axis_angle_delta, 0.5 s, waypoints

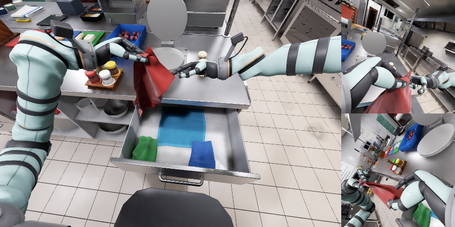R 476 20 1072, -55 84 0, 76 49 -43, 20, tips 13 17 104, 13 62 105, 5 37 62. L 463 111 1131, -2 -94 -35, -100 1 1, 0, tips 13 -31 106, 14 -43 105, 6 -38 53. Base. Head 6 46. Camera 155 8 1326, 57 7 -82, 10 -100 -2

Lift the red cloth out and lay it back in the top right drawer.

right position: -1.3 2.1 0.0; gripper: 2.0; thumb: 0.0 0.0 0.0; index: 0.0 0.0 -0.1; middle: 0.0 0.0 -0.1
left position: 0.0 0.0 0.0; thumb: 0.1 -1.5 -0.5; index: 0.2 1.2 -0.5; middle: 0.0 0.0 0.0
base: 0.0 0.0 0.0
head: 0.1 0.0
